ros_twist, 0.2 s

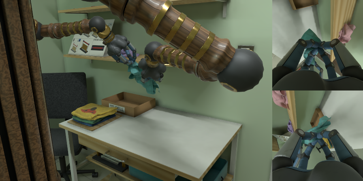R 622 -56 351, 65 52 -55, -74 31 -60, 5, tips 0 -13 174, 10 -3 172, -1 11 172, -10 1 172. L 659 101 414, 66 -19 -73, 69 54 49, 5, tips 0 13 175, 10 4 173, -2 -11 174, -12 -1 174. Base. Camera -357 -725 617, 76 59 -28, 61 -79 -4

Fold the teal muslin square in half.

right_twist: {linear: {x: 0.002, y: -0.067, z: 0.162}, angular: {x: -0.11, y: 0.15, z: 0.24}}
right_gripper: {position: 0.000}
right_thumb: {thumb_x: 0.000, thumb_y: 0.000, thumb_z: 0.000}
right_index: {index_x: 0.000, index_y: 0.000, index_z: 0.000}
right_middle: {middle_x: 0.000, middle_y: 0.000, middle_z: 0.000}
right_ring: {ring_x: 0.000, ring_y: 0.000, ring_z: 0.000}
left_twist: {linear: {x: -0.030, y: 0.012, z: -0.096}, angular: {x: -0.03, y: -0.09, z: -0.27}}
left_gripper: {position: 0.000}
left_thumb: {thumb_x: 0.000, thumb_y: 0.000, thumb_z: 0.000}
left_index: {index_x: 0.000, index_y: 0.000, index_z: 0.000}
left_middle: {middle_x: 0.000, middle_y: 0.000, middle_z: 0.000}
left_ring: {ring_x: 0.000, ring_y: 0.000, ring_z: 0.000}
cmd_vel: {linear: {x: 0.000, y: 0.000}, angular: {z: 0.00}}
